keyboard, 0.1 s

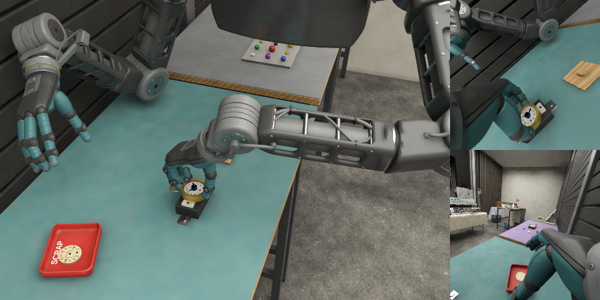R -272 493 614, 41 84 -35, -22 -28 -93, 96, tips 15 -12 123, 21 106 124, 4 106 125, -13 107 122. L -63 614 643, 0 100 -1, 87 0 -50, 43, tips 13 -16 124, 24 -75 126, 6 -74 126, -10 -43 56. Base. Camera 660, 0 63 78, 100 0 0

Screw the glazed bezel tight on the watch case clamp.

L> e12 x16 thumb 0 -1 0
